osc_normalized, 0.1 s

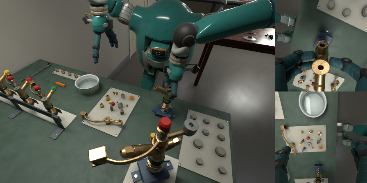R 418 -163 248, -1 0 -100, -100 -1 1, 126, tips 0 -75 146, 12 74 147, -12 74 147. L 445 139 144, -3 -4 -100, 94 35 -4, 26, tips 0 24 129, 12 -19 131, -12 -20 132. Base. Camera 881 174 537, -67 -27 -69, -39 92 2

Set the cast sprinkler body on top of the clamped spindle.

[0.000, 0.000, 0.000, 0.000, 0.000, 0.000, -1.00, 0.000, 0.000, 0.000, 0.000, 0.000, 0.000, 0.000, 0.000, 0.000, 0.000, 0.000, 0.032, 0.000, 0.000, 0.000, 0.27, 0.000, -0.012, 0.006, 0.000, 0.000, 0.000, 0.000, 0.000, 0.000, 0.000, 0.000, 0.000]
